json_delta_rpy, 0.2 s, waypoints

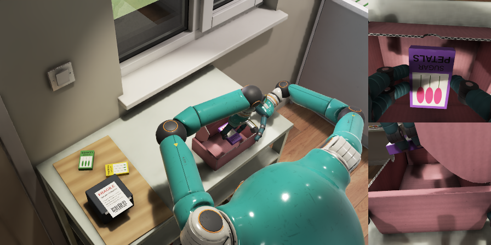R 463 -249 45, -11 95 -31, 99 11 0, 126, tips 0 -77 144, 12 74 145, -12 73 146. L 428 -151 106, 22 4 -97, -11 99 2, 46, tips 0 33 145, 12 -31 146, -12 -31 146. Base. Camera -262 546 1242, 54 -38 -75, -55 -83 2

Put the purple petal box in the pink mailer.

{"right": {"position": {"x": -0.1, "y": -0.4, "z": -0.2}, "rotation": {"roll": 0.0, "pitch": -0.4, "yaw": 0.1}, "grip": 0.94, "thumb": {"thumb_x": 0.0, "thumb_y": 23.9, "thumb_z": 7.0}, "index": {"index_x": 0.0, "index_y": -16.1, "index_z": 5.0}, "middle": {"middle_x": 0.0, "middle_y": -19.1, "middle_z": 4.7}}, "left": {"position": {"x": -4.2, "y": 2.8, "z": -70.0}, "rotation": {"roll": -0.8, "pitch": 7.2, "yaw": 0.5}, "grip": 0.26, "thumb": {"thumb_x": 0.0, "thumb_y": -8.9, "thumb_z": -2.4}, "index": {"index_x": 0.0, "index_y": 6.0, "index_z": -1.1}, "middle": {"middle_x": 0.0, "middle_y": 5.9, "middle_z": -1.1}}, "base": {"forward": 0.0, "left": -0.3, "turn_left": 0.0}}
